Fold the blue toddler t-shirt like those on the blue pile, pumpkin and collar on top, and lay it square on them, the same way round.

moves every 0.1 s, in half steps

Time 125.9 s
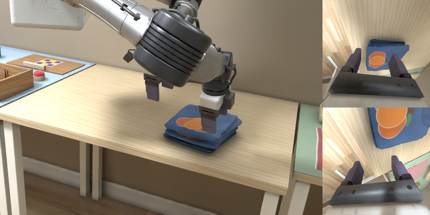C522 R546599481514595527545470584076e508529397 L507592516509598517553481583076e525531585

R508480482486500506500 L497480558490512508500
R506478482486500508500 L498482564494512506500
R506476482486500508500 L500482566494512504500
R508476482486500508500 L502484568494512504500e486474584
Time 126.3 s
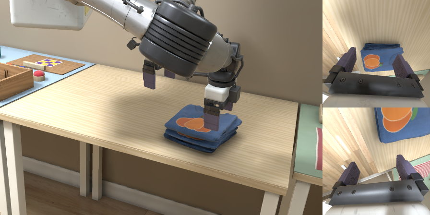C522 R547594477509598517546480586094e509526398 L507588529505599510561489578094e523528602

R508478482486500506500 L504486570494512506500e480472587
R508478482488500506500 L506488570494512506500e474474587
R506480484488500506500 L508490568494512504500
R506480486488500506500 L510492564494510504500
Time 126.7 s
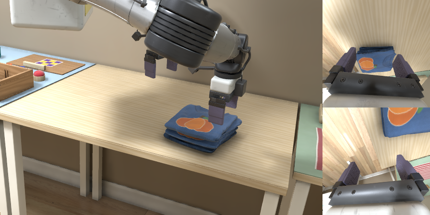C522 R549589473505600508547490588094e511522399 L508585543503600505568495573094e518522620

R506482486490500506500 L511494560494510504500
R506484486490500506500 L511496556496508504500
R504486488492500504500 L511498548496508504500
R502490492494500504500 L511498540498506502500
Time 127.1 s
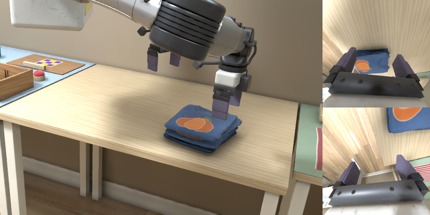C522 R550586471501600501547498588094e513520400 L510584555500600501573500569094e510519634

R502492494494500502500 L509500532498504502500
R502494496 L504500518
hold
L500500500
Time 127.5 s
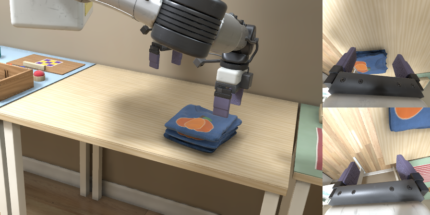C522 R550584470500600499547501588094e513519400 L511584559499600500574501567094e507518639

hold
R500502502500500500460
R498502512500500500460
R497504524500500500460
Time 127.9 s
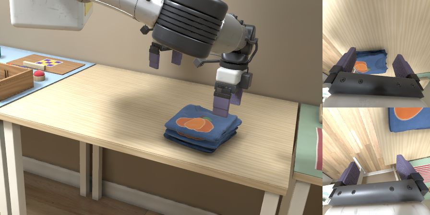C522 R550585471500600499547501588090e513519401 L511584559499600500574501567094e507518639

R495506536
R493508544500500500462
R493512550
R493516556
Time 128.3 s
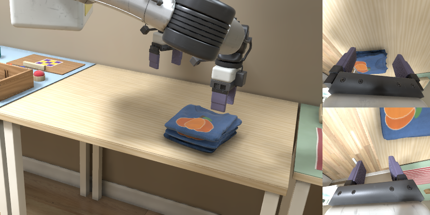C522 R548587481500600499547501588054e518522407 L511584559499600500574501567094e507518639

R491520560e529512543
R490524562502500500500
R492528562
R490532562
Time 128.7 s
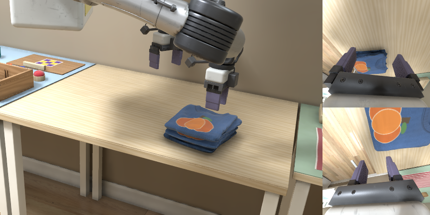C522 R546592494500600499547501588048e524526417 L511584559499600500574501567094e507518639

R490534562
R489536558
R491536554
R491536550
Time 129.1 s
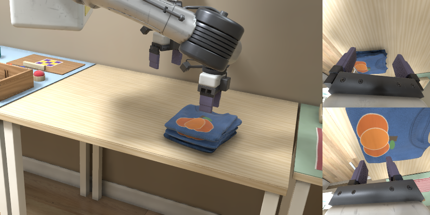C522 R544600506500600499547501588048e527532428 L511584559499600500574501567094e507518639

R493538544
R493538538
R493538532
R495536526
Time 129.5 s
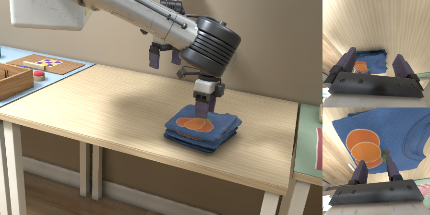C522 R542608514500600499547501588048e528537436 L511584559499600500574501567094e507518639

R495530522
R498524516
R498514508
hold
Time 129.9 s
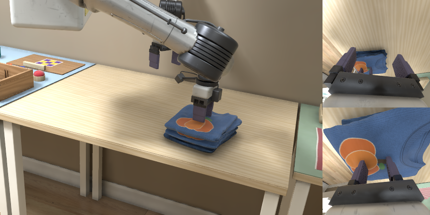C522 R542612517500600500547501588048e528541440 L511584560499600500574501567094e507518639

hold
hold
R500500502
R500504500
R500508500e502496502
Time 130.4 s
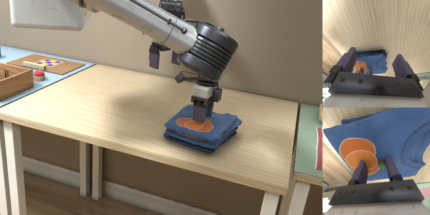C522 R542612517500600500547500588048e528541440 L511584559499600500574501567094e507518639

R500510500
R500508502
R500510500
R500510500
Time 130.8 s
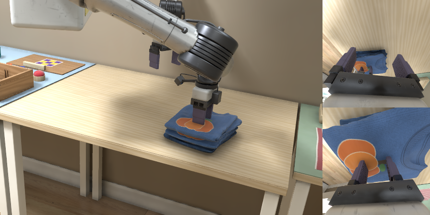C522 R542614517500600500547500588048e528541441 L511584559499600500574501567094e507518639

R500510500
R500508500
R500510500
R500510500
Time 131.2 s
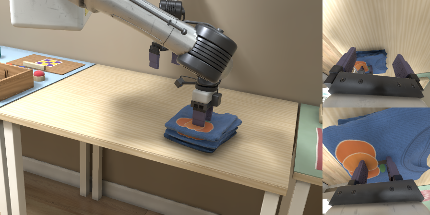C522 R542616517500600500547500588048e528542441 L511584559499600500574501567094e507518639

R498510500
R498512500
R500512500
R500498500
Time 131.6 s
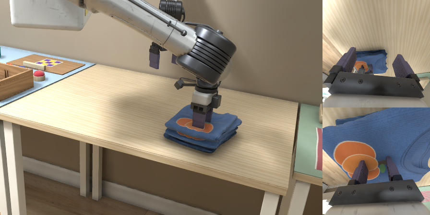C522 R542617517500600500547500588048e528543442 L511584559499600500574501567094e507518639

R498498498
hold
hold
hold
hold
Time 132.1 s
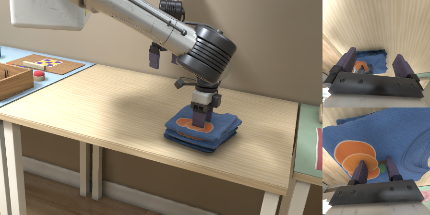C522 R542617517500600500547500588048e528543441 L511584559499600500574501567094e507518639

R498490500
R498478500
R498466498
R500460498502500500540
